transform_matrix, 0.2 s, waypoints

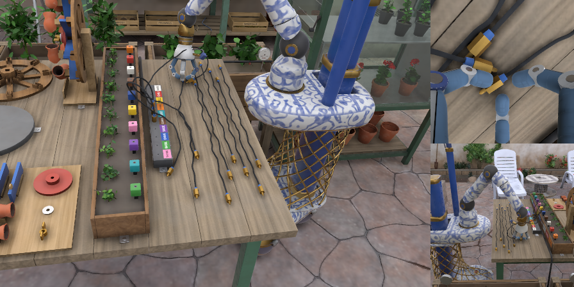R 460 -138 15, 7 26 -96, 95 27 14, 27, tips 0 -21 132, 19 11 133, -19 11 133. Base. Camera 677 1229 805, -21 -75 -63, -97 20 9
matrix: -0.300 0.951 0.069 0.460 0.926 0.273 0.262 -0.138 0.230 0.142 -0.963 0.015; gripper: 0.027; thumb: 0.000 -0.021 0.132; index: 0.019 0.011 0.133; middle: -0.019 0.011 0.133
base: 0.000 0.000 0.000

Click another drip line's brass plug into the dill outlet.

matrix: -0.301 0.951 0.070 0.459 0.925 0.274 0.262 -0.138 0.230 0.144 -0.963 0.010; thumb: 0.000 -0.022 0.133
base: 0.000 0.000 -0.001
